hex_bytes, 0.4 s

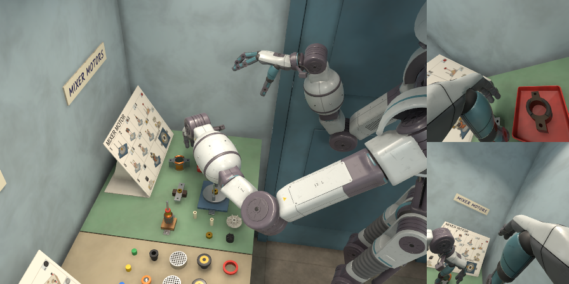R 150 733 1277, -57 81 11, -74 -57 36, 119, tips 21 -14 152, 30 130 154, 6 130 154. L -71 1068 1247, 0 100 0, 37 0 -93, 76, tips 21 -10 153, 34 -106 155, 9 -106 155. Base. Camera 1156, 1 63 77, 100 -1 0

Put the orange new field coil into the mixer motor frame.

80080080080080080000080080080080080080080080080068D7B1811801805B325D5800800800800800800800800800800800800
